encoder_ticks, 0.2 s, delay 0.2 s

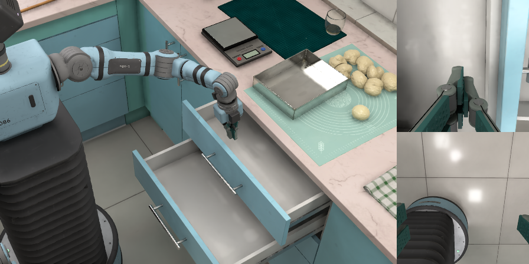R joints 34 0 81 0 -115 0, 455 -212 140, 0 0 -100, 0 -100 0, 120. L joints 18 71 74 60 -98 -19, 322 608 249, 3 13 -99, -4 -99 -13, 0. Torso joints 271. Camera 1342 -170 1614, -58 37 -73, 53 85 1
2434,2047,2973,2047,738,2048,120,2248,2857,2887,2733,932,1829,0,271

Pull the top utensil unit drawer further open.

2434,2047,2973,2047,738,2048,120,2190,2872,2975,2772,938,1909,0,271
